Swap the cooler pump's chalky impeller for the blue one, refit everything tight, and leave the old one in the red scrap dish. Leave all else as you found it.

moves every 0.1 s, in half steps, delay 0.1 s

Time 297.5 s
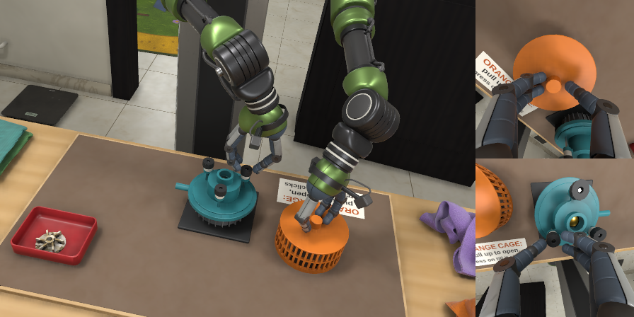C541 R525650419487599500401487504024t500478646i512519646m488519646e471578489 L559661395503600502424503435029t500524645i512479646m488477646e569571480

R501506496499362504500i500502500 Lt500496500i500505500m500504500
R501506498498364506500 Lt500496500i500505500m500504500
R500506500496364507500 Lt500496500i500501500m500504500
R498504499494364504500 Lt500496501i500499500m500504501
R499504497494364504500 Lt500496500m500504500
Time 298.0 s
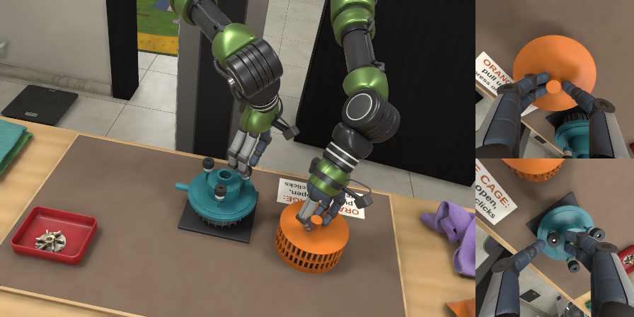C541 R525650420492598485449483416028t500477646i512522646m488522646e477575481 L560661395503600502424503435019t500519645i512483647m488483646e569572480

R497504497495364503500 Lt500499500i500501500m500499500
R497506495496364501500 Lt500497499i500505499m500503499
R497506495498364499500 Lt500494497i500507498m500505498
R497506495500364500500 Lt500491496i500508497m500508497
R500504494501364503500
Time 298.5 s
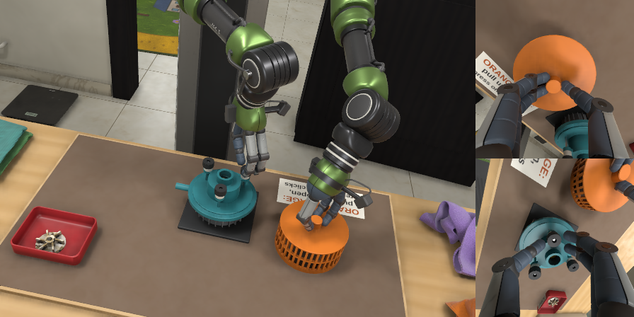C541 R524650419511598481549479415028t500477646i512522646m488522646e480574480 L560661395503600502424503435016t500517645i512484647m488484646e569572480

R500504494503364505500 Lt500491497i500508498
R501504492502364507500 Lm500507498
R501506492502364507500
R502506492499362508500
R502506494498362512500
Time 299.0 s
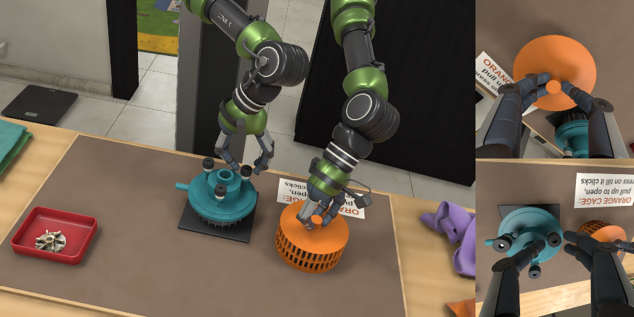C541 R524650419518598500598482501028t500477646i512522646m488522646e481574481 L560661395503600502424503435015t500517645i512485647m488484646e569572480

R502510494494364511500
R503514497495364509500
R503518497494364504500
R501518496495372503500
R502514494496412501500
